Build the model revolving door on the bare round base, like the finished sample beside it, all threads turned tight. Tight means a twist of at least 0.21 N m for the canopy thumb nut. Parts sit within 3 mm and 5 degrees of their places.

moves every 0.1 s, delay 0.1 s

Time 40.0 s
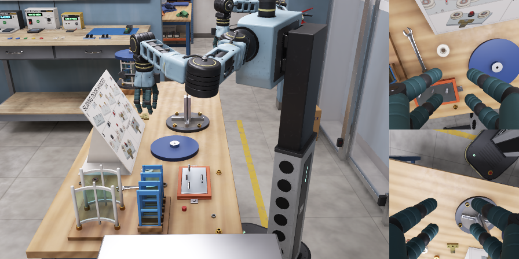C526 R529618694498600499520499402040t519472631i519528631m481528631r481471631e597575731 L456629555500600501519499598029t519523631i519478631m481478631r481522631e505583497

R527487563500519499500 L513515431499494500500
R525487564501519499500 L513515431499494500500e551506498
R523487565501519499500 L513515431499493500500e546506501
R522487564501519499500 L513515431499493500500e541505503
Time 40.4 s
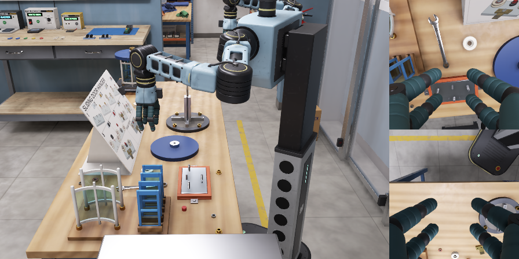C526 R539613714498600498498498400040t519472631i519528631m481528631r481471631e613577727 L460634533500600501512499599029t519523631i519477631m481477631r481523631e525585493

R519489558501517500500 L513515431499493500500e535502504
R516491548501514500500 L513516432499493500500e529500504
R511494533501510500500 L511519442499494500500e520503504
R506497518 L507523460
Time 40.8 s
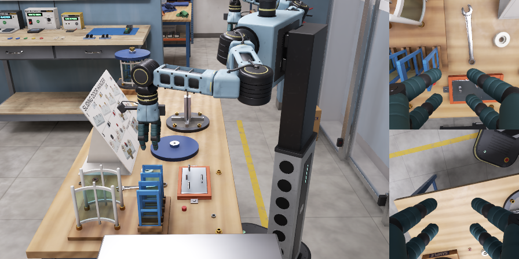C526 R546610733498600499478498402040t519472631i519528631m481528631r481471631e619578725 L463639510500600501504499600029t519523631i519477631m481477631r481523631e538586494

L503522479
R501500502 L501515491
hold
hold
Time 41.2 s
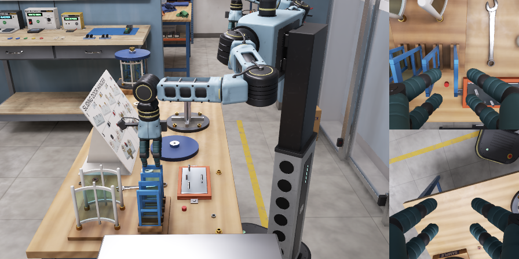C526 R547609738498600499473499404040t519472631i519528631m481528631r481471631e619577724 L465646500500600501500499600029t519523631i519477631m481477631r481523631e541587494

L501500500
hold
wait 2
R500500500 L501500500
R499500500
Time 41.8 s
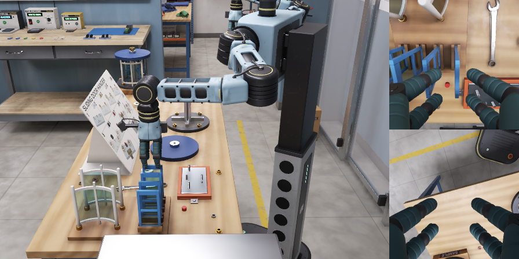C526 R547609738498600499473499404040t519472631i519528631m481528631r481471631e619577724 L465647500500600500500500600029t519523631i519477631m481477631r481523631e541587494

hold
hold
hold
L500507501t500495500i500505500m500505500r500495500
L499514503500499500500
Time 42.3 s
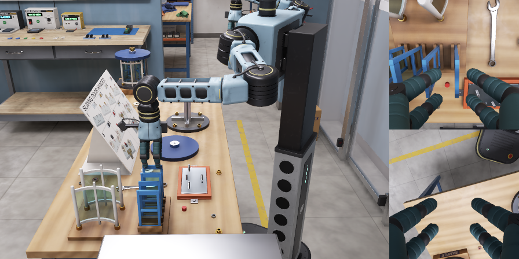C526 R547609738498600499473499404040t519472631i519528631m481528631r481471631e619577724 L465647500500600500500500600029t519523631i519477631m481477631r481523631e541587494

L499518503t500495500i500505500m500505500r500495500
L500518502t500495500i500505500m500505500r500495500
L500512501t500495500i500505500m500505500r500495500
R501500500 Lt500495500i500505500m500505500r500495500
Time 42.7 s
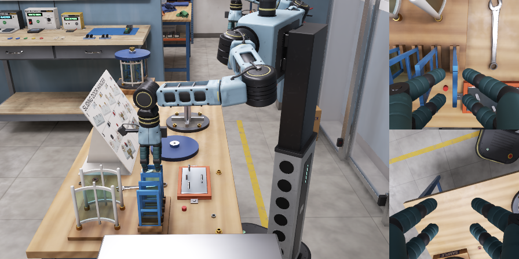C526 R547609738498600499473499404040t519472631i519528631m481528631r481471631e619577724 L465652501500600500500500600018t519517631i519482631m481482631r481518631e540587494

Lt500495500i500505500m500505500r500495500
Lt500495500i500505500m500505500r500495500
Lt500495500i500505500m500505500r500495500
Lt500495500i500505500m500505500r500495500
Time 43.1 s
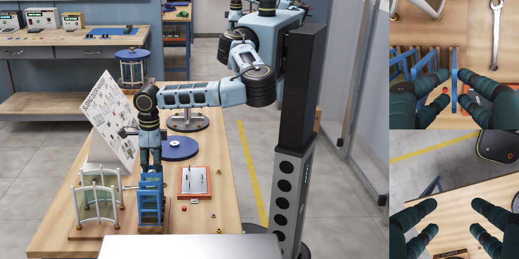C526 R547609738498600499473499404040t519472631i519528631m481528631r481471631e619577724 L465653501500600500500500600006t519511631i519488631m481488631r481512631e540587494

Lt500499500i500501500m500506500r500495500
Lt500495498i500507497m500507497r500494498
Lt500488493i500519490m500518490r500483491
L501498499t500480489i500529482m500528482r500473483e502502500
L501484500t500479488i500531480m500530480r500471480e503503501
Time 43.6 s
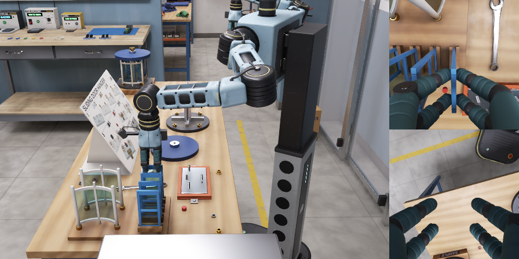C526 R547609738498600499473499404040t519472631i519528631m481528631r481471631e619577724 L465653501500600500500500600000t519508631i519491631m481492631r481508631e540587494

L501468504500501500500t500480489i500530481r500472481
L499455516500504500500
L499451530500508500500r500472482
L498457546500513500500e489495497
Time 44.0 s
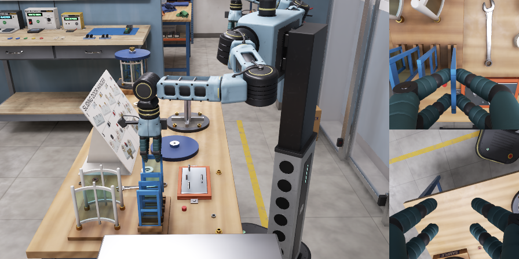C526 R547609738498600500473499404040t519472631i519528631m481528631r481471631e619577724 L465643503500600500502500600000t519507630i519491631m481492631r481508631e541587494

L497466558500516500500e480500497
L497475566500518500500
L497478569500519500500
L497479569501519500500
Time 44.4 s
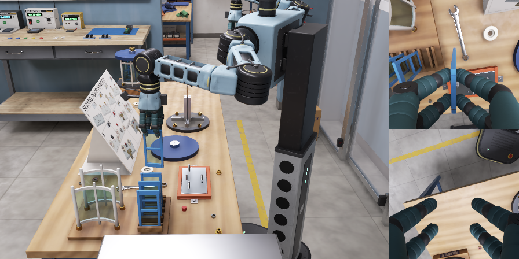C526 R547609738498600499473499404040t519472631i519528631m481528631r481471631e619577724 L464632522499600499519501598000t519507630i519491631m481492631r481508631e535586493

L497479569501519499500e451496499
L497479569501519499500e443496503
L498480569501519500500
L500480570501519500500
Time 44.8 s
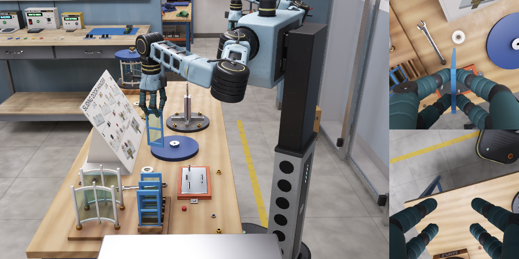C526 R547609738498600500473499404040t519472631i519528631m481528631r481471631e619577724 L463625545500600499540501592000t519507630i519491631m481492631r481508631e520584493

L502479570501519500500
L504479570501519499500
L505479569501520500500
L507479569501520500500
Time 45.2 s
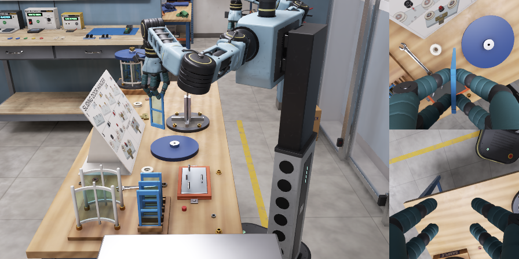C526 R547609738498600500473499404040t519472631i519528631m481528631r481471631e619578724 L464618568500600499559501581000t519507630i519491631m481492631r481508631e499580499

L508479569501520500500
L510479569501519499500e444480554
L512479568501519499500e451478558
L514478568501519500500
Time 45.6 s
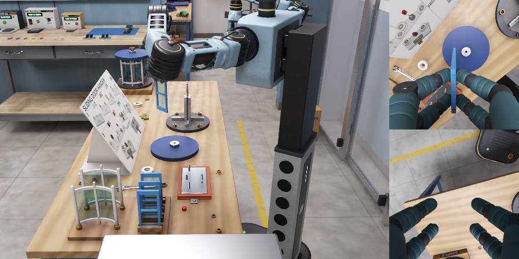C526 R547609738498600500473499404040t519472631i519528631m481528631r481471631e619578724 L466611590500600499575501566000t519507630i519491631m481492631r481508631e478575515

L515478567501519500500
L517478567502519500500
L518479567502519500500
L520479566501519500500e485479570
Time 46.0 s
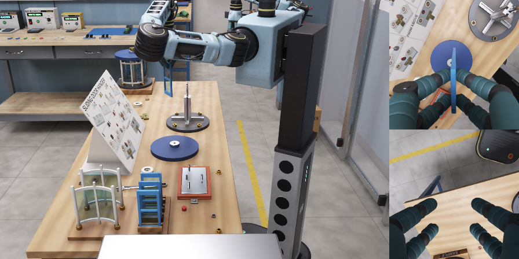C526 R547609738498600500473499404040t519472631i519528631m481528631r481471631e619578724 L471604613500600499588501548000t519507630i519491631m481492631r481508631e465568536

L521479566501519500500
L522479566501519500500
L523480566501519500500
L523482565501519500500
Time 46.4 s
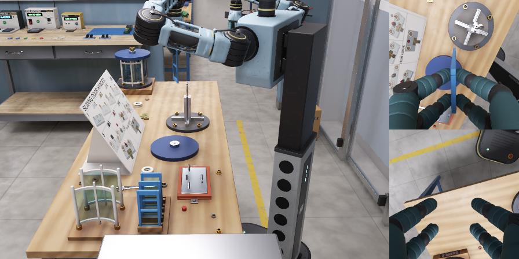C526 R547609738498600500473499404040t519472631i519528631m481528631r481471631e619578724 L478597635500600499596500528000t519507630i519491631m481492631r481508631e462561559

L522487564501519500500
L521500561502518500500
L519515556502517500500
L515534542502513500500
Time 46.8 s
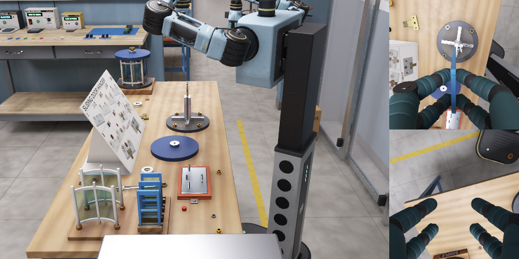C526 R547609738498600499473499404040t519472631i519528631m481528631r481471631e619578724 L486594656500600499600500507000t519507630i519491631m481492631r481508631e466558582

L510547528501509500500
L505555514
L502557505e497522506
L501551501
